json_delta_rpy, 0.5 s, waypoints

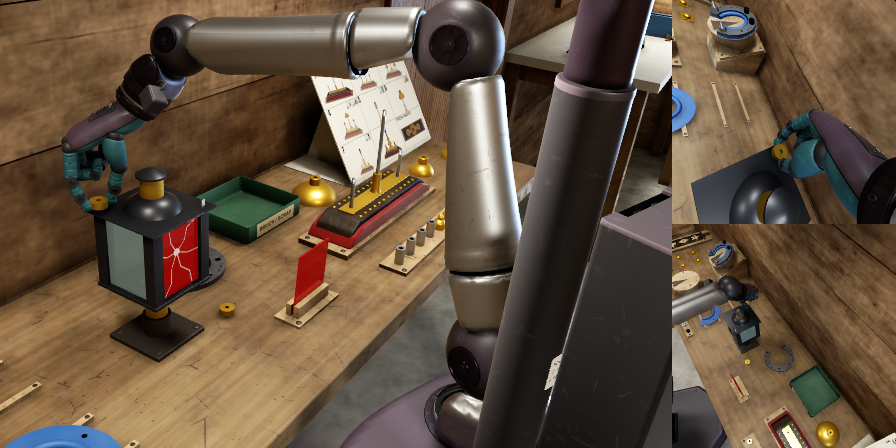R 546 265 231, 0 0 -100, 52 85 0, 4, tips 5 32 125, 26 60 126, 7 44 70, -9 39 64, -21 40 56. Camera -295 596 665, 65 -60 -46, -64 -76 8

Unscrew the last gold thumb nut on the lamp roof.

{"arm": {"position": {"x": -0.1, "y": 0.2, "z": -0.3}, "rotation": {"roll": 0.0, "pitch": 0.0, "yaw": 0.1}, "grip": 0.07, "thumb": {"thumb_x": -4.7, "thumb_y": -2.6, "thumb_z": 0.0}, "index": {"index_x": 3.8, "index_y": 2.4, "index_z": 0.4}, "middle": {"middle_x": -0.1, "middle_y": 0.0, "middle_z": -0.8}, "ring": {"ring_x": 0.0, "ring_y": 0.0, "ring_z": 0.2}, "little": {"little_x": 0.2, "little_y": 0.0, "little_z": 0.0}}}
